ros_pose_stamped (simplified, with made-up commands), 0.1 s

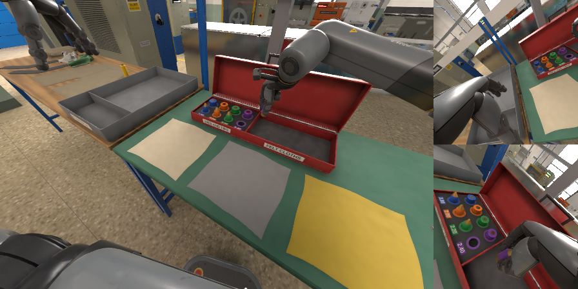R 621 -36 131, 0 0 -100, 99 17 0, 17, tips 17 29 123, 25 61 124, 6 64 125, -14 43 56. L 413 445 323, 0 0 -100, -100 0 0, 96, tips 17 13 122, 29 -106 123, 6 -107 125, -18 -107 121. Base. Head 14 46. Camera 129 20 418, 68 17 -72, 25 -97 0
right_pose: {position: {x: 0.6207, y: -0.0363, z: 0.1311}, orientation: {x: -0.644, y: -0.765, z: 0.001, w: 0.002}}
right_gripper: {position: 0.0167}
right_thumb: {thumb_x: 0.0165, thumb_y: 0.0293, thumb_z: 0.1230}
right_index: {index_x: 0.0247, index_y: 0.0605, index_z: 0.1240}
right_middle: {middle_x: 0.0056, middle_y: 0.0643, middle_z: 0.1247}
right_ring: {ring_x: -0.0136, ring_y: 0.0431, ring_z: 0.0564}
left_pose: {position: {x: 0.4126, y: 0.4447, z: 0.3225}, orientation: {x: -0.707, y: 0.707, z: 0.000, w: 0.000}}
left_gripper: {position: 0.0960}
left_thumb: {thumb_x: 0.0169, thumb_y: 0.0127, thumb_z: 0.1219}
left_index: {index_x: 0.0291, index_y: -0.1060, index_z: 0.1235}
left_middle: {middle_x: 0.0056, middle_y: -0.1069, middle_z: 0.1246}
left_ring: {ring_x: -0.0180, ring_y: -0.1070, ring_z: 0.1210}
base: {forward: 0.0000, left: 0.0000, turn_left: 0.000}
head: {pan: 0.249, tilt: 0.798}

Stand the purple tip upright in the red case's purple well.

right_pose: {position: {x: 0.6306, y: 0.0148, z: 0.1249}, orientation: {x: -0.611, y: -0.792, z: 0.001, w: 0.002}}
right_gripper: {position: 0.0017}
right_thumb: {thumb_x: 0.0179, thumb_y: 0.0460, thumb_z: 0.1179}
right_index: {index_x: 0.0238, index_y: 0.0537, index_z: 0.1219}
right_middle: {middle_x: 0.0056, middle_y: 0.0548, middle_z: 0.1207}
right_ring: {ring_x: -0.0135, ring_y: 0.0432, ring_z: 0.0564}
left_pose: {position: {x: 0.4123, y: 0.4447, z: 0.3226}, orientation: {x: -0.707, y: 0.707, z: 0.000, w: 0.000}}
